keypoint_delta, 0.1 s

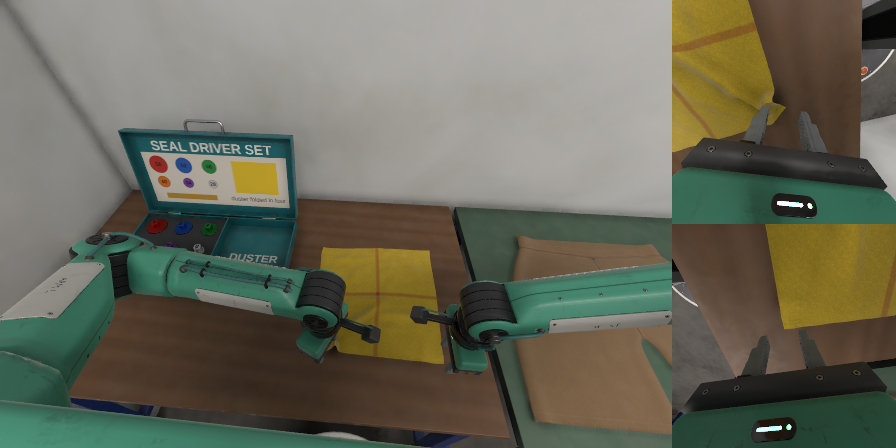R 235 631 208, 0 100 0, 9 0 100, 42. L -24 633 228, 0 100 0, -52 0 -86, 42. Base. Head 5 47. Camera 683, 0 73 68, 100 0 0

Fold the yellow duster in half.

R501500502501500500501500500 L499501502513499494485499506 B500500500 E501500
